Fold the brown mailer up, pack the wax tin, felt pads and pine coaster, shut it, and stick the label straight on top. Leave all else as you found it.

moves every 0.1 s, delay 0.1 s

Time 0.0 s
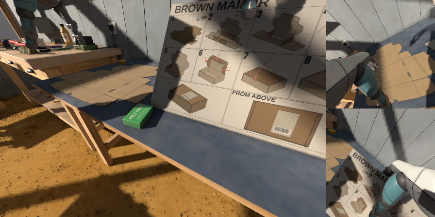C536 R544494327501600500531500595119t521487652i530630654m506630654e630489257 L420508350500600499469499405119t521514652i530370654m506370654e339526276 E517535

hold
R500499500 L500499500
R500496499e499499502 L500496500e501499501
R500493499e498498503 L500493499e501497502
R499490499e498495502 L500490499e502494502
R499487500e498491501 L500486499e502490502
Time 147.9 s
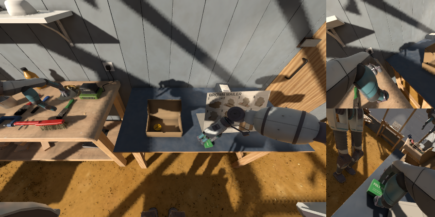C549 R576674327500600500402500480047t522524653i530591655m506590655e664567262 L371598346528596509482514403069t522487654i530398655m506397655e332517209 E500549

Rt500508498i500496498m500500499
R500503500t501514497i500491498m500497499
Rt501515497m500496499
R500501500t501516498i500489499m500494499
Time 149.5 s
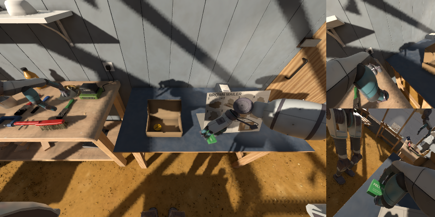C549 R576658327500600500402500480045t521524653i530589655m506590654e666560258 L371598346528596509482514403069t522487654i530398655m506397655e332517209 E500549

R495479500500511500500
R491458501500522500500t502517497i499490498
R487450502501526500500
R484455501500527500500
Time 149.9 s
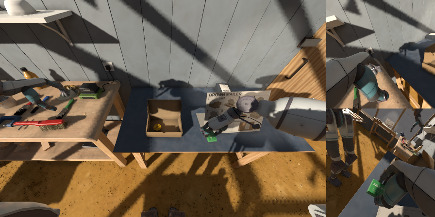C549 R574649328500600500400500496045t521524653i530589655m506589654e668557253 L371598346528596509482514403069t522487654i530398655m506397655e332517209 E500549

R479463503500527500500e504486489
R473472505500526500500
R466483506500525500500
R462491506501524500500
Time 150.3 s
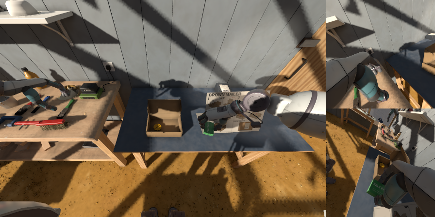C549 R565633330501600500406501535044t521524653i529589654m506589654e670552249 L371598347528596509482514403069t522487654i530398655m506397655e332517210 E500549

R459495507501523500500e491517526
R457498507501522500500e486528532
R455501507501523500500e480533539
R451501508501525500500e473533548
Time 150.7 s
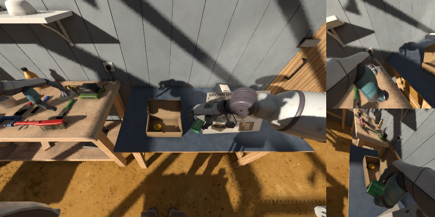C549 R548630332501600499424501565044t521524653i529589654m506589654e666558260 L371598346528596508482514403069t522487654i530398655m506397655e332517210 E500549

R450503508502526500500
R453507509502527500500
R459515507501527499500
R467527505501527499500
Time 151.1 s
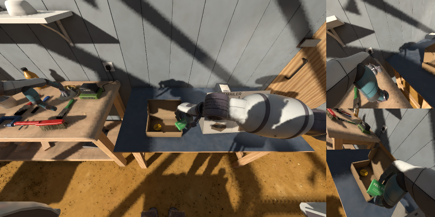C549 R527631336499600499453500589044t521524653i529589654m506589654e652573281 L371598346528596508482514403069t522487654i530398655m506397655e332517210 E500549

R476536504501525499500e457543528
R483541506501523499500e462539519
R489538513501519499500e469532513
R494529523500512499500e477520509
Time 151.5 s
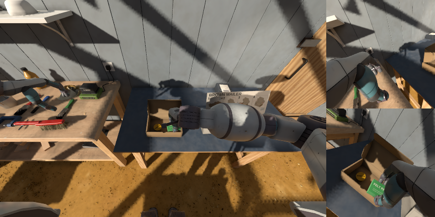C549 R516644338499600500489500599044t521524653i529589654m506589654e635590294 L371598346528596508482514403069t522487654i530398655m506397655e332517210 E500549

R497522529500506498500e485510507
R499519530500503499500e490505505
R501524524e494506502
R501531515e496510498
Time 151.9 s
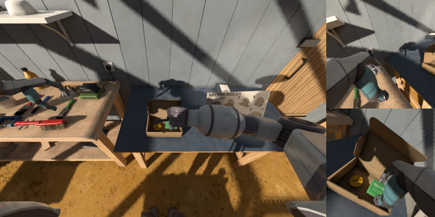C549 R514654350500600499502501600044t521524653i529589654m506589654e627596297 L371598347528596509482514403069t522487654i530398655m506397655e332517210 E500549

R501533508e496512495
R501532503e497512494
R500529501e498511494
R500523500e498509495
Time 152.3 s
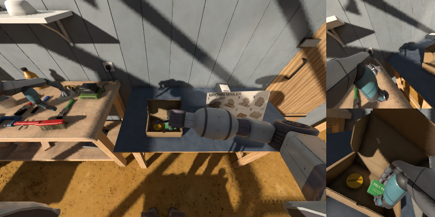C549 R514667355500600499502501600044t521524653i529589654m506589654e625600296 L371598346528596509482514403069t522487654i530398655m506397655e332517209 E500549

R500515500501500500500t501509498i500495499m500497499e499506496
R500508499t500501500i500499500m500499500
Rt500499500i500501500m500501500
hold
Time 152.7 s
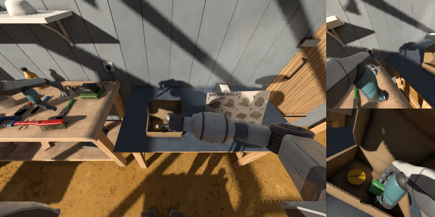C549 R514674355500600500502500600045t521524653i529590654m506590654e625603295 L371598346528596509482514403069t522487654i530398655m506397655e332517210 E500549

Rt500499500i500501500m500501500
Ri500501500m500501500
Rt500496500i500504500m500505500
Rt500493500i500508500m500508500
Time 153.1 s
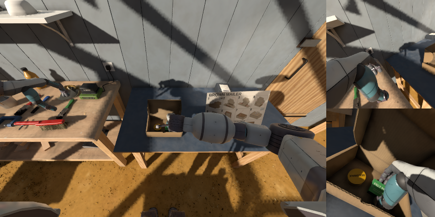C549 R514674354500600500502500600049t521522653i529591655m506591654e625603295 L371598346528596509482514403069t522487654i530398655m506397655e332517210 E500549

Rt500494500i500507500
Rt500498500i500504500
Rm500501500
hold
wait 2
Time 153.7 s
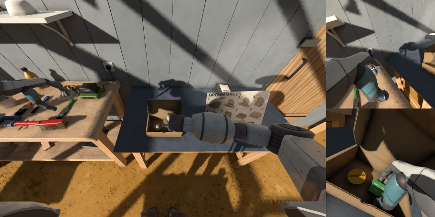C549 R514674354500600500502500600062t521517653i530599655m506599655e625603295 L371598346528596509482514403069t522487654i530398655m506397655e332517210 E500549

R500481500
R500462498
R500455494e506482507
R500462486e506484506
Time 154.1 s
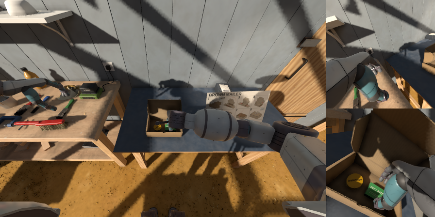C549 R514664354500600500502500600061t521517653i530599655m506599655e626601295 L371598346528596509482514403069t522487654i530398655m506397655e332517209 E500549

R500469475e506490502
R499476464499499500500t500499500i500502500m500501500e506496498
R499478463500496500500t500495500i500505500m500505500e508495496
R500476468500492499500t500492500i500509500m500508500
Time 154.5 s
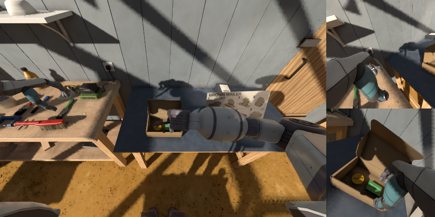C549 R514651342499600500501500600062t521517653i530599655m506599655e629596296 L371598346528596509482514403069t522487654i530398655m506397655e332517209 E500549

R501473479500488499500t500489500i500510500m500511500
R500469489501484500500i500508500
R500466496501481501500e520472497
R501465499501480501500e520468497
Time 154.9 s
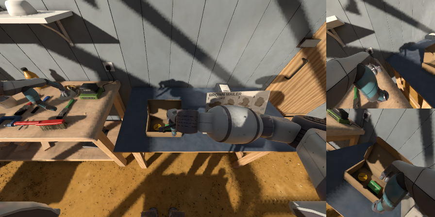C549 R514638334499600503481497598084t521506653i530610655m506610655e634590294 L371598346528596509482514403069t522487654i530398655m506397655e332517210 E500549

R501464501501479501500e520467495
R499462503500478501500e518466495
R499460506500476501500e517465495
R498459509500474501500e515465496
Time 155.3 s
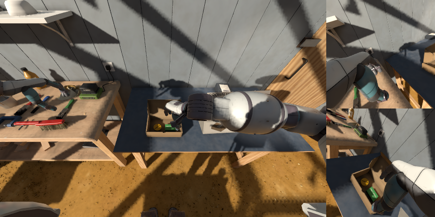C549 R514622335498600504451495587086t521505653i530611655m506611654e642577293 L371598346528596509482514403069t522487654i530398655m506397655e332517210 E500549

R497458511499472501500e511465499
R497455513499471501500
R497454514499471501500
R496457514499473501500
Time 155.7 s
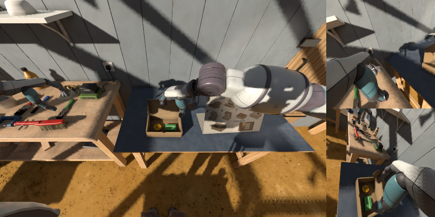C549 R513604339497600504420495560086t521505653i530611655m506611654e647562293 L371598346528596509482514403069t522487654i530398655m506397655e332517209 E500549

R497473509499483501500
R498490504
R500499501499499501500
hold
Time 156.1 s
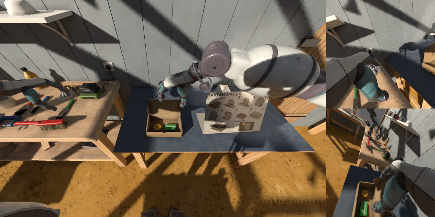C549 R512595342496600502410495542086t521505653i530611655m506611654e646556295 L371598346528596508482514403069t522487654i530398655m506397655e332517209 E500549

hold
hold
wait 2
B500498500
B501496500
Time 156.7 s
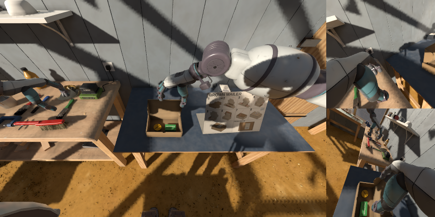C549 R512594342495600502410495542086t521505653i530611655m506611654e646556295 L371598346528596509482514403069t522487654i530398655m506397655e332517209 E500549

B501494500
B502491500
B502489500
B502487500
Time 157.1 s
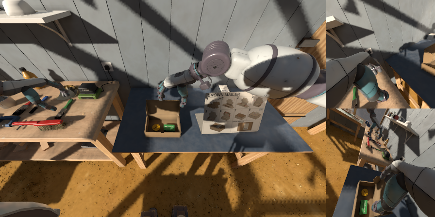C549 R512594343495600502410495542086t521505653i530611655m506611654e646556295 L371598346528596509482514403069t522487654i530398655m506397655e331517209 E500549

B503486500
R500500499 B504484500
B504482500
B504479500
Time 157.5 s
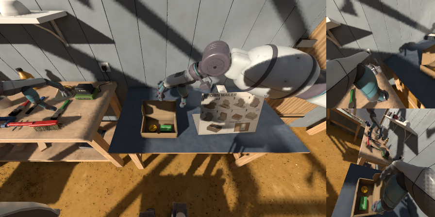C549 R512594342495600502410495542086t521505653i530611655m506611654e645556295 L371598346528596509482514403069t522487654i530398655m506397655e331517209 E500549

B504477500
B505476500
B505474500
B506473501
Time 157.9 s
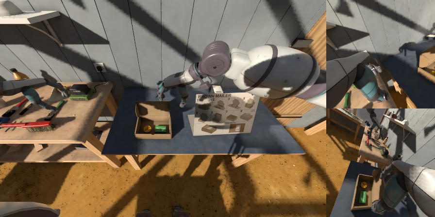C549 R512594342495600502410495542086t521505653i530611655m506611654e645556295 L371598346528596509482514403069t522487654i530398655m506397655e330517209 E500549

B506471501
B506470500
B506468500
B507467500
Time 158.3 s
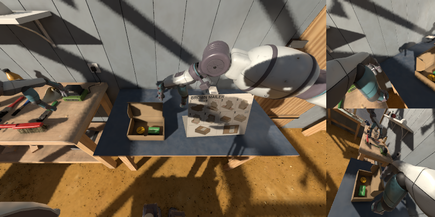C549 R512595342495600502410495542086t521505653i530611655m506611654e645556295 L371598346528596509482514403069t522487654i530398655m506397655e330517209 E500549

B507465500
B507464500
B507464500
B508463500
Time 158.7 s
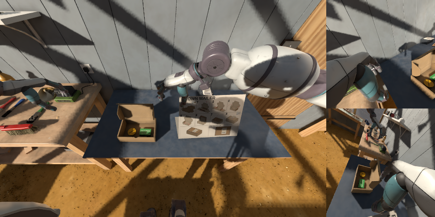C549 R512595342495600502410495542086t521505653i530611655m506611654e644556295 L371598346528596509482514403069t522487654i530398655m506397655e330517209 E500549

B508462500
B508461500
B508460500
B508460500
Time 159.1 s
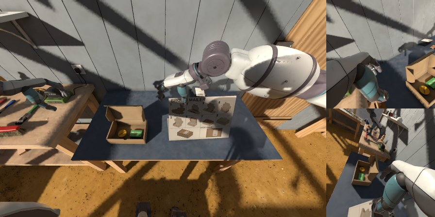C549 R512595342495600502410495542086t521505653i530611655m506611654e644556295 L371598346528596509482514403069t522487654i530398655m506397655e330517209 E500549

B508460501
R500500500 B508459501
B509459500
B509459500
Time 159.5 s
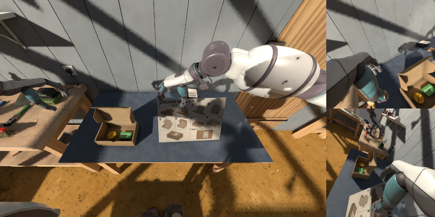C549 R512594342495600502410495542086t521505653i530611655m506611654e644556295 L371598346528596509482514403069t522487654i530398655m506397655e330517209 E500549

B508459500
B508459500
B508460500
B508461500
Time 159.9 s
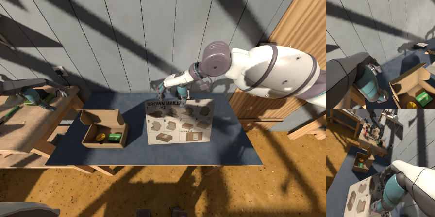C549 R512595342495600502410495542086t521505653i530611655m506611654e644556294 L371598346528596509482514403069t522487654i530398655m506397655e329517209 E500549

B508461500
B508461500
B508462500
B508463500
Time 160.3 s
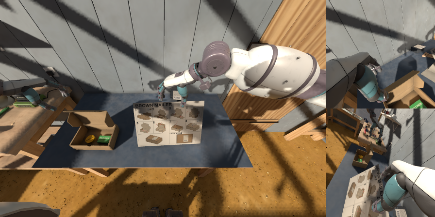C549 R512595342495600502410495542086t521505653i530611655m506611654e644556294 L371598346528596509482514403069t522487654i530398655m506397655e330517209 E500549

B507464500
B507465501
B507466501
B507468500
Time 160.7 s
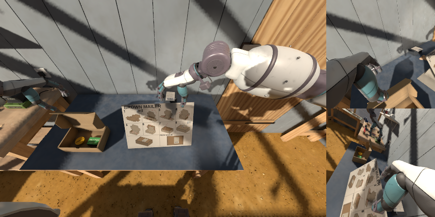C549 R512595342495600502410495542086t521505653i530611655m506611654e644556294 L371598346528596509482514403069t522487654i530398655m506397655e330517209 E500549

B506469500
B506470500
B506472500
B505473500
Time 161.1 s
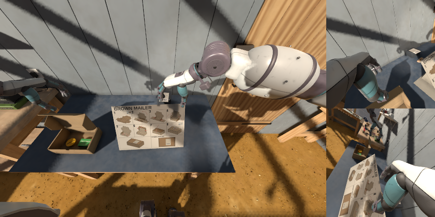C549 R512595342495600502410495542086t521505653i530611655m506611654e644556295 L371598346528596509482514403069t522487654i530398655m506397655e330517209 E500549

B505475500
B505477500
B504479500
B504480500
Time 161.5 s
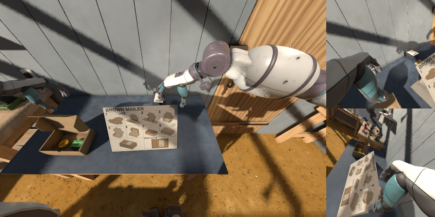C549 R512595342495600502410495542086t521505653i530611655m506611654e645556295 L371598346528596509482514403069t522487654i530398655m506397655e330517209 E500549

B504482500
B503484500
B502487500
B502489500
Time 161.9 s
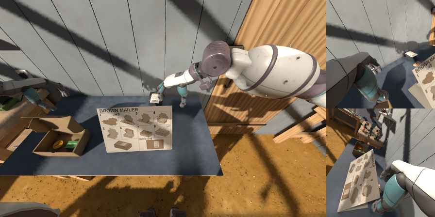C549 R512595342495600502410495542086t521505653i530611655m506611654e645556295 L371598346528596509482514403069t522487654i530398655m506397655e331517209 E500549

B502491500
B502492500
B501495500
B501497500
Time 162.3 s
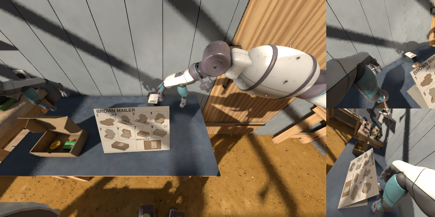C549 R512595342495600502410495542086t521505653i530611655m506611654e646556295 L371598346528596509482514403069t522487654i530398655m506397655e331517209 E500549

hold
hold
hold
hold
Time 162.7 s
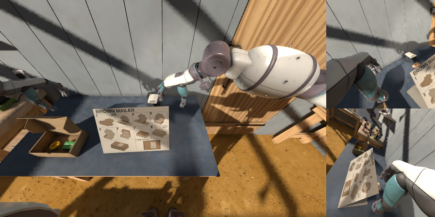C549 R512595342495600502410495542086t521505653i530611655m506611654e646556295 L371598346528596509482514403069t522487654i530398655m506397655e332517209 E500549

hold
R485504516500493499500
R468508532500486499500
R460510540499484499500
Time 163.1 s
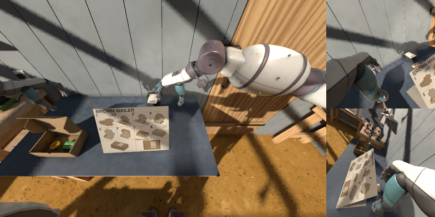C549 R507595347496600502407495536086t521505653i530611655m506611654e643556299 L371598347528596509482514403069t522487654i530398655m506397655e331517210 E500549

R460510541499484498500
R461508539500484499500e451505537
R462508537501484499500e450504534
R465510535501485499500e450506530
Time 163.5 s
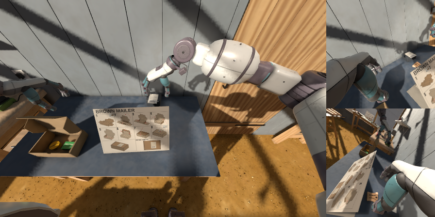C549 R491600364498600500401498512086t521505653i530611655m506611654e623560315 L371598346528596508482514403069t522487654i530398655m506397655e332517209 E500549

R467514533501486499500e451508525
R471520530501488499500e457510519
R476526525501490499500e463512514
R483535517500493500500e472516508
